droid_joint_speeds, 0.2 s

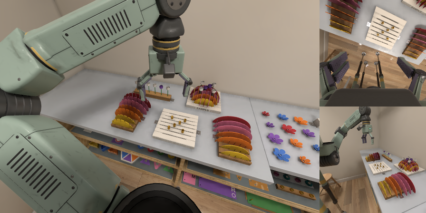R joints -62 115 53 115 50 108 111, 550 -37 257, 0 0 -100, 0 -100 0, 120. Torso joints 561. Base. Camera 238 -4 514, 72 -4 -70, -6 -100 0

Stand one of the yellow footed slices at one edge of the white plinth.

[0.00, 0.01, 0.00, 0.00, -0.01, 0.00, -0.01, 0.00, 0.000, 0.097, 0.124, 0.00]
